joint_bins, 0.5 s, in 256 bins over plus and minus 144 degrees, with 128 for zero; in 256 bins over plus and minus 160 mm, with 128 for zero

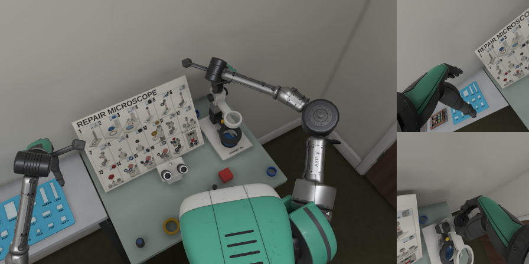R joints 137 39 -123 81 81 -83 87, 646 -297 235, 0 0 -100, 64 -76 0, 31, tips 16 24 124, 25 69 125, 6 70 126, -10 40 60, -21 40 54. L joints 103 61 -51 101 75 -99 33, 541 297 340, 0 0 -100, -100 0 0, 96, tips 15 12 123, 21 -106 124, 4 -106 125, -13 -107 122, -28 -104 102. Torso joints 177. Base. Camera -45 184 1229, 47 -27 -84, -48 -88 2

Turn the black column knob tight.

126 122 127 120 132 121 138 96 128 116 131 129 136 129 129 138 130 128 128 129 128 128 129 128 128 128 128 128 128 128 255 128 128 128 128 128 128 128 128 128 128 128 128 128 128 128 128 128 128 128
